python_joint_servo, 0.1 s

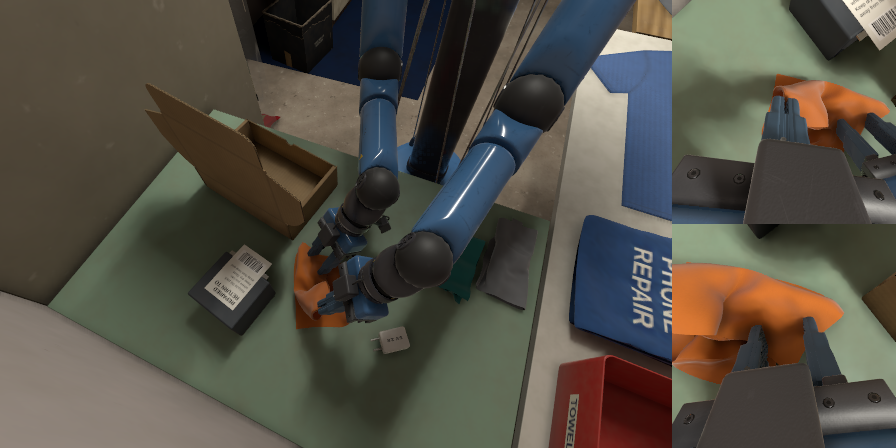R joints -22 29 69 -30 -79 59, 671 -90 27, 47 -33 -82, -58 -81 0, 38. L joints -11 51 41 29 -66 -50, 770 -17 105, 35 -51 -79, -82 -57 1, 2. Torso joints 643. Base. Camera 891 76 702, -41 -23 -88, -45 89 -2
right.servo_j([-0.389, 0.500, 1.201, -0.517, -1.372, 1.027])
right.gripper.move(0.038)
left.servo_j([-0.191, 0.887, 0.722, 0.500, -1.151, -0.876])
left.gripper.move(0.002)
torso.move(0.643)
base.move(0.000, 0.000, 0.000)

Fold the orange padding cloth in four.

right.servo_j([-0.390, 0.502, 1.180, -0.521, -1.356, 1.039])
left.servo_j([-0.191, 0.888, 0.720, 0.501, -1.151, -0.878])
left.gripper.move(0.000)
